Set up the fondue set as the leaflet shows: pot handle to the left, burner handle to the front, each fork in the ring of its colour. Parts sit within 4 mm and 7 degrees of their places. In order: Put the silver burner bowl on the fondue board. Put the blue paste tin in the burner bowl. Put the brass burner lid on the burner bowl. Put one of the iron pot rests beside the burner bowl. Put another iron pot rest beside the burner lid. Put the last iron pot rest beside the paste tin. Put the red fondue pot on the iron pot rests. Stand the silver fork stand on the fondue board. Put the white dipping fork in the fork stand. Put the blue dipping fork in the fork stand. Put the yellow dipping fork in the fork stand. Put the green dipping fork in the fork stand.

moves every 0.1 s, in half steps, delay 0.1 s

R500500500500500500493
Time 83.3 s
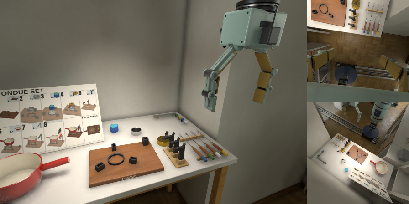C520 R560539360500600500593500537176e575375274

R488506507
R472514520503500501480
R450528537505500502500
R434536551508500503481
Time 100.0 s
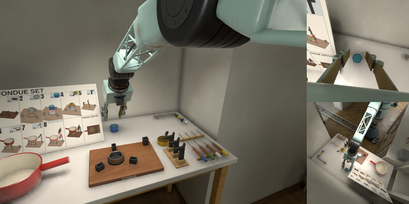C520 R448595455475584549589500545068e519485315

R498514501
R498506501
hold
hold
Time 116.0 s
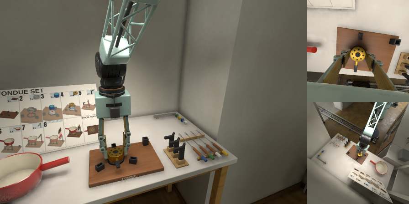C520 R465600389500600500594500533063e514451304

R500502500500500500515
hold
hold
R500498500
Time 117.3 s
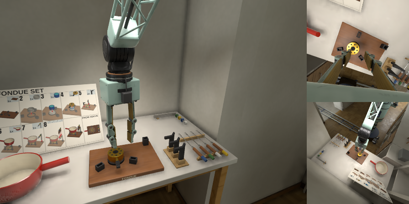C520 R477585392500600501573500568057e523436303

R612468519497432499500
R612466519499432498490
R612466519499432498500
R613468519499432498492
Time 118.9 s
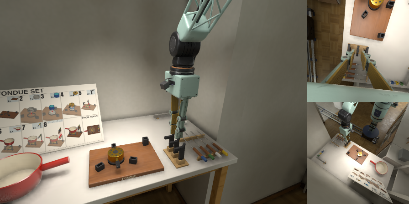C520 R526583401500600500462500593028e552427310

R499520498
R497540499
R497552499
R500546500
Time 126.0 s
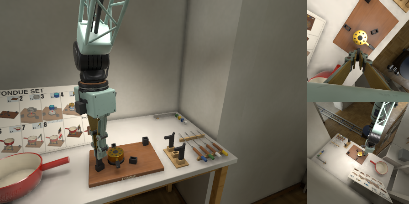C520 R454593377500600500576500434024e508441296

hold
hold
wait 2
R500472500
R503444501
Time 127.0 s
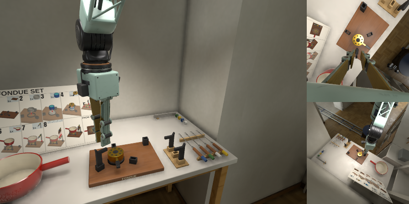C520 R461576380499600501570501429024e514429294

R614490557497520499500
R616492556498520501503
R617488558500520500500
R615490559499518498500
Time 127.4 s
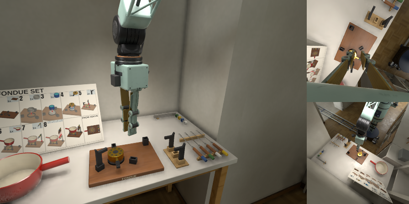C520 R486573393499600500559501419027e530427302

R614490557501518497500
R614492557501518497500
R606492554501518497500
R595496548501516497500
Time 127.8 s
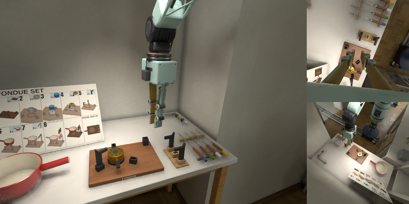C520 R510571405499600500547500412027e544428308

R573516535501514497500
R549538525501514497500
R525548514501510497500
R508544503
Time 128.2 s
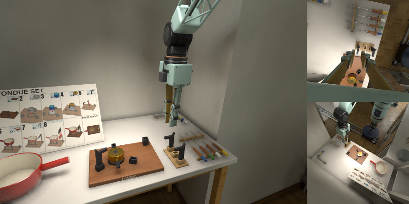C520 R522577411499600499538499408027e551434313

R499532498
R498522501
R500510500
hold
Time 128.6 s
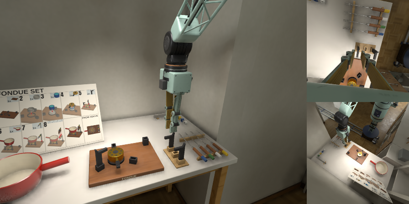C520 R522583411500600500538500408027e550437314

hold
hold
R500520500500502500500
R502540499
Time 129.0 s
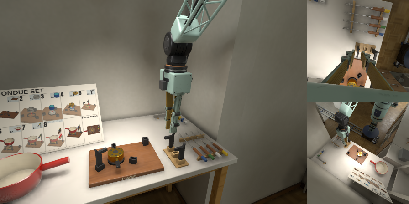C520 R522584411500600500538500407027e550438315

R502552499500502500500
R502546499
R500536500
R500526500
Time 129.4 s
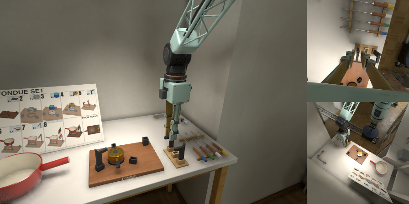C520 R522594411500600499537499407027e550444317

R500514500
hold
hold
R500498500500500500473
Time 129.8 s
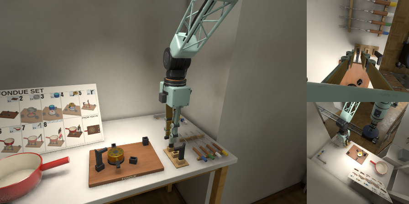C520 R522596411500600500537500407027e549445317

hold
hold
hold
hold
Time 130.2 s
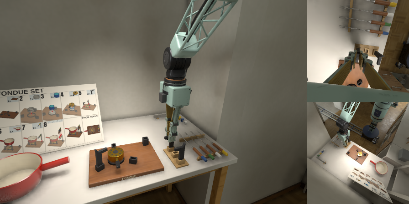C520 R522596411500600500537500407009e549445317

hold
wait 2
R500474500
R496446500500494500500
R473424498500468500500
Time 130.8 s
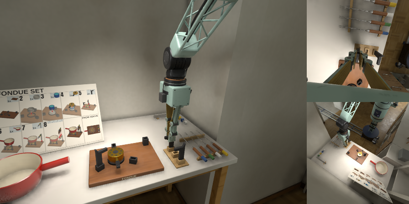C520 R522592411500600500537500407009e550441316

R445428497500442500500
R413448492499432498500
R388468490499432498500
R375482490499432498500
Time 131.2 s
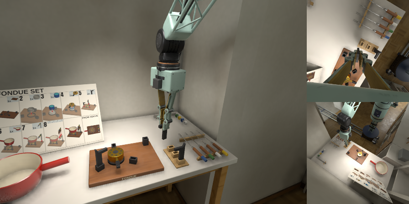C520 R508579410499600500572501431009e540438311

R375480490500432500500
R375478490501430502500
R377478490501432502500
R386484490501436502500
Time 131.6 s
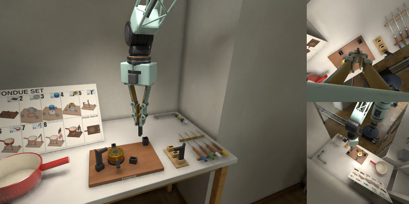C520 R481574407501600499597499477009e525446308

R397490492502442504500
R422510495502446504500
R447532498502450504500
R474548500499466503500
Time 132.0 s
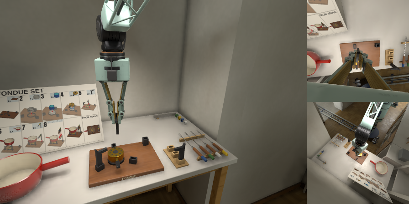C520 R461574405501600500598499521009e515457307

R494546500499484503500
R503536501
R503524501
R500514500
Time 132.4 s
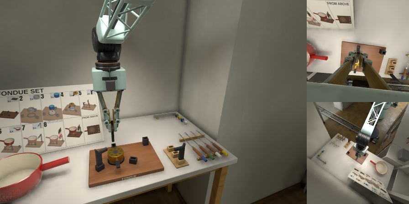C520 R459583405500600499595500533009e514462308

R500508500
hold
hold
R500500500
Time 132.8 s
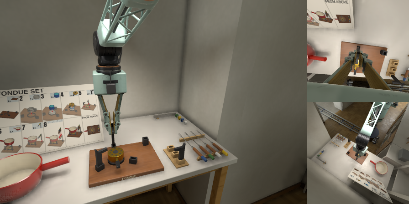C520 R459584405500600500595500532009e514463308

R500504500
R501508502
R501510502
R500508500
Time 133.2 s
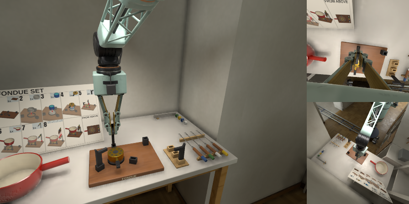C520 R459586405500600499595500532009e514464308

R500508500
R500508500
R500510500
R500508500
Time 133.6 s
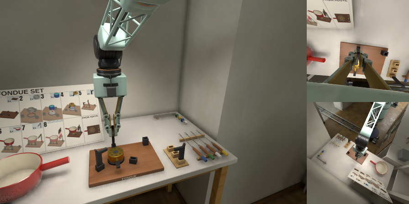C520 R459588405500600500595500532009e514465309

R500510500
R500508500
R500510500
R500510500
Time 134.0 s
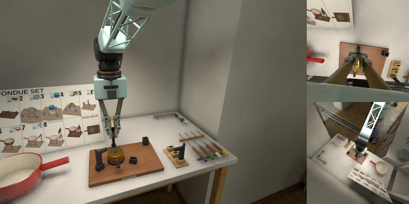C520 R459590405500600499595500532009e514467309

R500510500
R500508500
R500508500501500502500
R500508500
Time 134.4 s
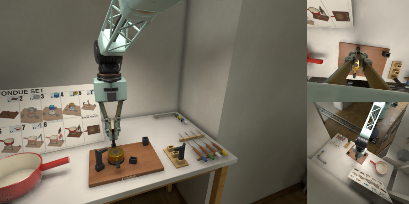C520 R459592405500600500595500532009e514467309

R500506500
hold
hold
R500502500500500500511
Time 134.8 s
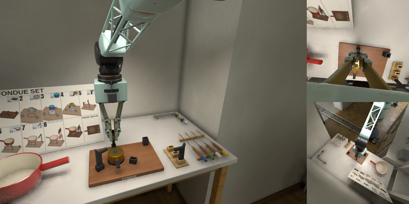C520 R459593405500600500595500532009e514468309

R500500500500500500515
hold
hold
hold
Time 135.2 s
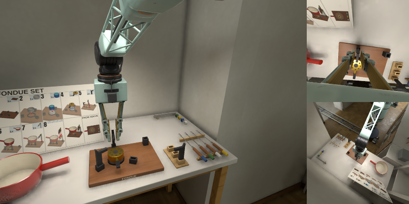C520 R459593405500600500595500532024e514467309

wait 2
R500474500
R502444499500496500500
R512424497500480500500
R528428495500462500500
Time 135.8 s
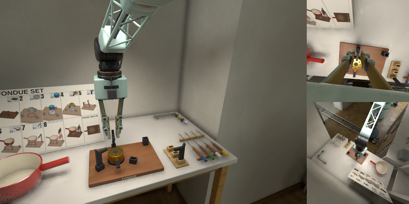C520 R460583405500600500592500538024e515459308

R564448487500448500500
R597468478497440499500
R617482474497436499500
R623488474497436499503
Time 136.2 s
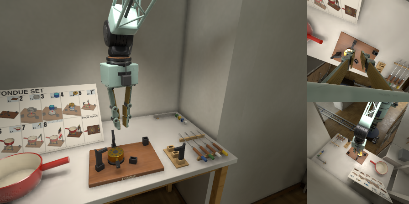C520 R475575402499600501572500570024e526438305

R625486473497436499500
R623488474497436497500
R621488474498434496500
R621488474498436496500
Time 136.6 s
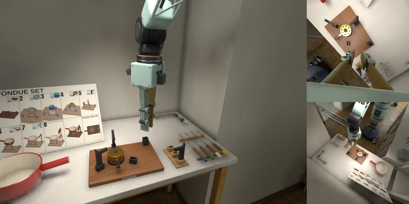C520 R502573396499600501530499595027e541421303

R614490477498440496500
R602496480497444497500
R578516484496448495500
R552538490498454494500
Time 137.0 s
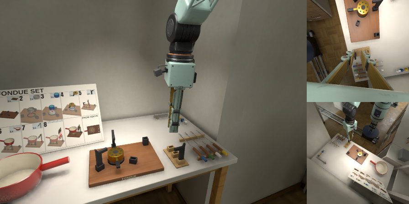C520 R527572391498600501480499598027e554413302

R524548495498468496500
R508544499499484498500
R501534502
R499522503
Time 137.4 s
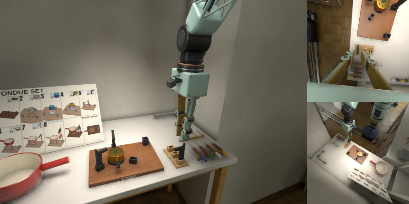C520 R531581390499600500465500594027e555418306

R500508500
hold
hold
hold
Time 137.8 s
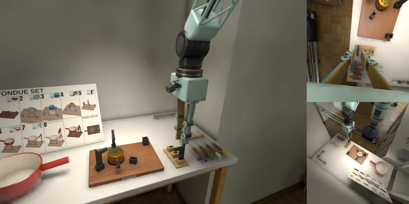C520 R531583390500600500465500594027e554419306

R498520501500496500500
R499540498499492498500
R499552498
R499546498
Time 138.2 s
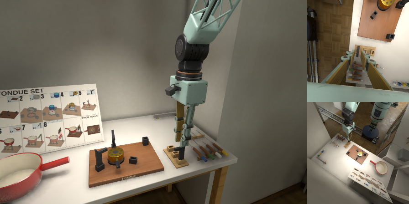C520 R530589390500600499462501592027e553423308

R500536500
R500528500
R500512500
hold
